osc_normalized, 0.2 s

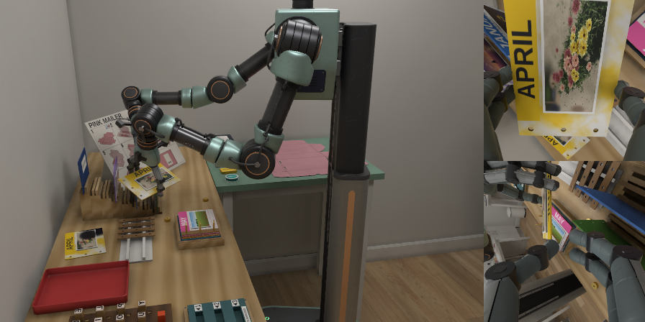R 552 9 204, -38 70 -61, 52 -38 -76, 10, tips 0 -14 145, 12 13 147, -12 13 147. L 518 154 158, 19 -37 -91, -77 52 -37, 105, tips 0 63 146, 12 -60 147, -12 -59 147. Base. Camera 132 1413 668, 7 -94 -33, -100 -7 -1

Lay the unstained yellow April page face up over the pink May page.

[0.003, -0.106, -0.067, 0.019, -0.331, 0.216, 0.83, 0.000, 0.000, 0.000, 0.000, 0.000, 0.000, 0.000, 0.000, 0.000, -0.232, 0.063, -0.076, 0.053, 0.132, 0.299, -0.43, 0.000, 0.000, 0.000, 0.000, 0.000, 0.000, 0.000, 0.000, 0.000, 0.000, 0.000, 0.000]
